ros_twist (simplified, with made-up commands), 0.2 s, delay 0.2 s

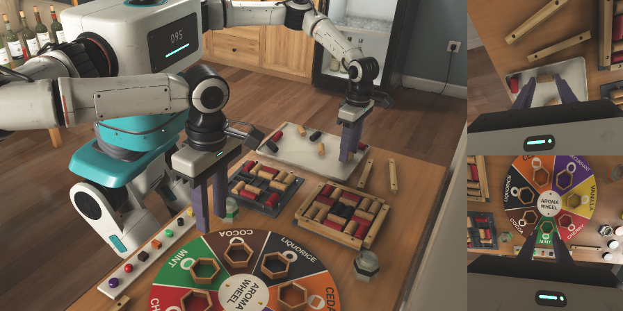R 400 -300 167, 0 0 -100, -17 -99 0, 40. L 548 250 30, 0 1 -100, -23 -97 -1, 52. Base. Camera 688 -773 668, -38 75 -55, 89 45 -1

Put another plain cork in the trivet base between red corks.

right_twist: {linear: {x: 0.000, y: 0.000, z: 0.000}, angular: {x: 0.00, y: 0.00, z: 0.00}}
right_gripper: {position: 0.040}
left_twist: {linear: {x: 0.000, y: 0.000, z: 0.000}, angular: {x: 0.00, y: 0.00, z: 0.00}}
left_gripper: {position: 0.037}
cmd_vel: {linear: {x: 0.000, y: 0.000}, angular: {z: 0.00}}
